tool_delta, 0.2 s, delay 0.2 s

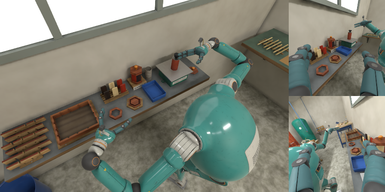R 272 624 788, -79 7 -61, -57 29 77, 126, tips 0 -75 146, 12 74 147, -12 74 147. L -142 686 416, 32 7 95, 95 4 -32, 126, tips 0 75 145, 12 -74 147, -12 -74 147. Base. Camera 937, 0 78 62, 100 0 0

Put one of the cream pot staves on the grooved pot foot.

R500500500 L500500500 B514559500
